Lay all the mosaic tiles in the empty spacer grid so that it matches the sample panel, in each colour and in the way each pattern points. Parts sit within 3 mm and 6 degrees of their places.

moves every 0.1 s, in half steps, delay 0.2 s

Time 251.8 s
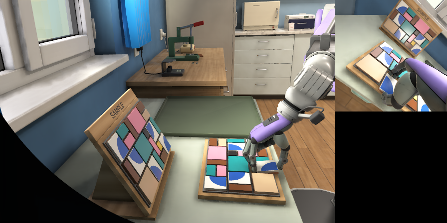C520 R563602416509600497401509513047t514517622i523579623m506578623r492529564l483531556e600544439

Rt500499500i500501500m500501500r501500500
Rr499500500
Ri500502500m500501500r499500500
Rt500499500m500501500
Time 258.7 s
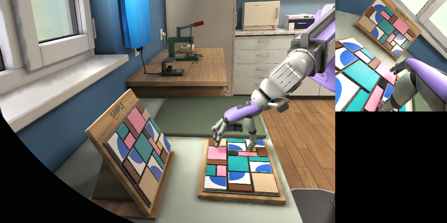C520 R547599442491600501401491514079t515500622i524594622m506595623r492531578l482532570e596546460

R509430480500496497500
R522418454499490494500
R532418432500486493500
R539426420500484493500
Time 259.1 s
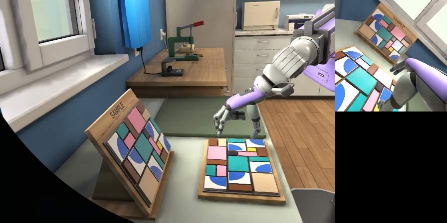C520 R548587438492600501401492511079t515500622i524594622m506595623r492531578l482532570e596538458

R538438417499482492500
R533454428499484492500
R527468443499488494500
R518480464498492496500
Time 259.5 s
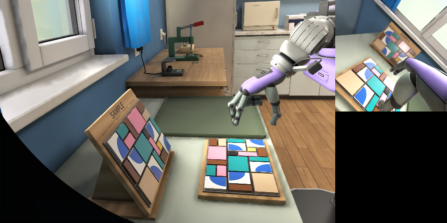C520 R557573422497600500400497499079t515500622i524594622m506595623r492531578l482532570e600524448

R511488481
R503494495500498497500
hold
R499500502
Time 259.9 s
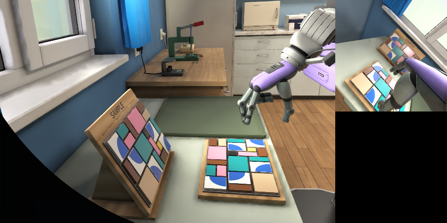C520 R560569415499600500400499495079t515500622i524594622m506595623r492531578l482532570e602520442

hold
hold
hold
hold
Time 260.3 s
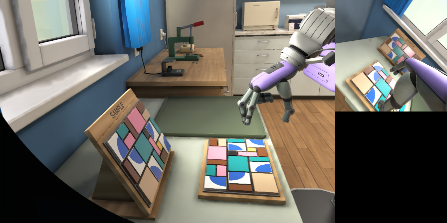C520 R560569415500600500400500494079t515500622i524594622m506595623r492531578l482532570e601519441

hold
hold
hold
hold
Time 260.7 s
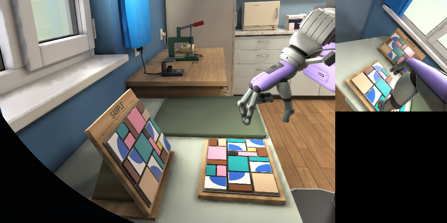C520 R560569415500600500400500494079t515500622i524594622m506595623r492531578l482532570e601519441

hold
hold
hold
hold
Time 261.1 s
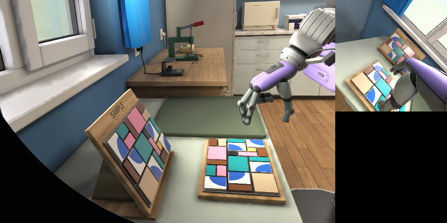C520 R560569415500600500400500494079t515500622i524594622m506595623r492531578l482532570e601519441

done
